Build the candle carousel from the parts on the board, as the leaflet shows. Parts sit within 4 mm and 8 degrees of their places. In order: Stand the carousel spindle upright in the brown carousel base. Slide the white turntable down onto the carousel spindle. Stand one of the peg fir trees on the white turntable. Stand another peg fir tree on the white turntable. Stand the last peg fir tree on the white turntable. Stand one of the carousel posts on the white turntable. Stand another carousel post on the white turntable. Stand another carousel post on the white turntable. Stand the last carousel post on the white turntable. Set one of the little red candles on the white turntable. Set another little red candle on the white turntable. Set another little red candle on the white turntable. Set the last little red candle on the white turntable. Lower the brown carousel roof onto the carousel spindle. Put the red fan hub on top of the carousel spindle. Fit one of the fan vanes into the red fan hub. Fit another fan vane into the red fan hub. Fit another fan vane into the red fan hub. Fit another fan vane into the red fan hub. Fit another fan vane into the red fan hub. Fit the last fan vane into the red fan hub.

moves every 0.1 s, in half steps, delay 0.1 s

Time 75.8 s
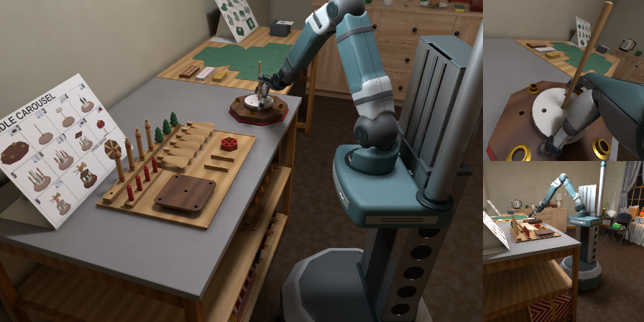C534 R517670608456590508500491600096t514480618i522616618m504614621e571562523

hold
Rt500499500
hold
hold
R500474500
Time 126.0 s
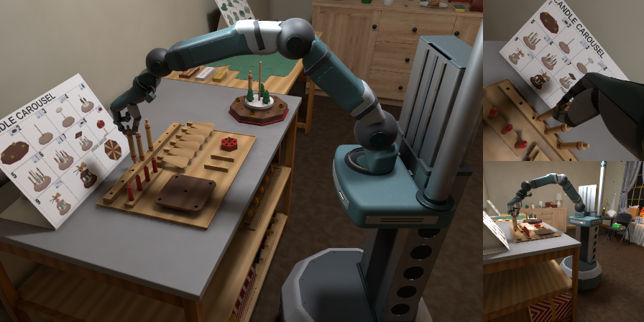C534 R418640499498600500401498512003t515533624i516558625m507544567e534572489

R580488560500512500500m500500497
R585496564501514498500
R585502567500514497500
R585504571500516497500m500501498
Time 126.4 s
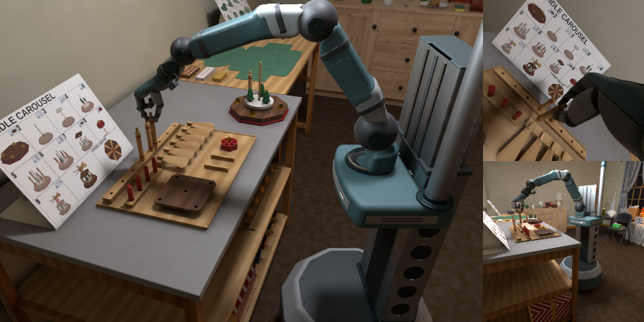C534 R434637511498600500402498520003t515533624i516558625m507544564e548562491

R586504577500518500500
R583502580500518500500
R580502580501518498500
R577504583500520497500
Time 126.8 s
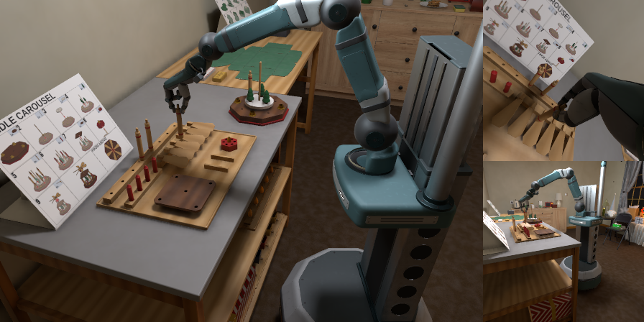C534 R452638526498600500406498533004t515533624i516558625m507545562e561555493

R576504587500522497500
R572502589501522498500
R571502591501522498500
R569502594501522498500
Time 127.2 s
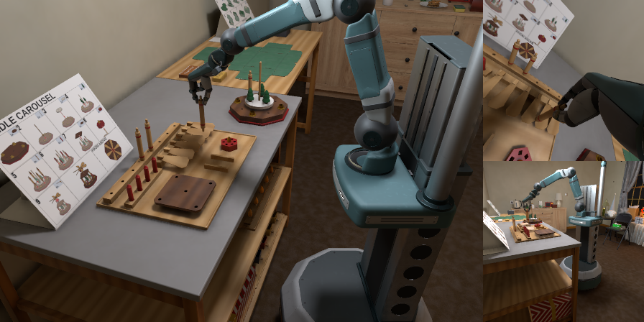C534 R468638544498600500412498547004t515533624i516558625m507545562e569553495

R566504597500524500500
R563504598500524500500
R561504598501522498500
R558504602501522498500
